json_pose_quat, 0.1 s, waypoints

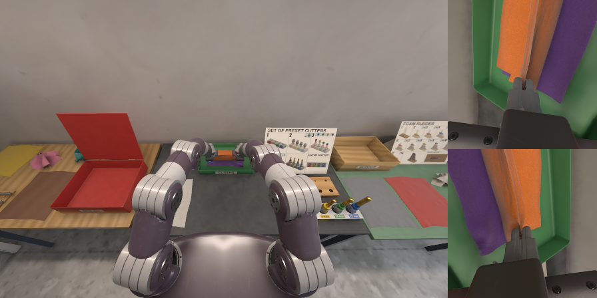R 652 -97 78, 56 0 -83, 83 1 56, 2. L 652 82 76, 55 1 -84, -84 0 -55, 2. Base. Head 0 48. Camera 23 0 838, 67 0 -74, 0 -100 0
{"right": {"position": [0.652, -0.097, 0.078], "rotation": [0.208, 0.673, 0.680, 0.205], "gripper": 0.002}, "left": {"position": [0.652, 0.082, 0.076], "rotation": [0.205, -0.678, 0.677, -0.199], "gripper": 0.002}, "base": [0.000, 0.000, 0.000], "head": [-0.001, 0.837]}

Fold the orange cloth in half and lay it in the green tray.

{"right": {"position": [0.642, -0.097, 0.068], "rotation": [0.201, 0.675, 0.682, 0.199], "gripper": 0.000}, "left": {"position": [0.641, 0.082, 0.066], "rotation": [0.200, -0.679, 0.679, -0.194], "gripper": 0.001}, "head": [0.009, 0.835]}
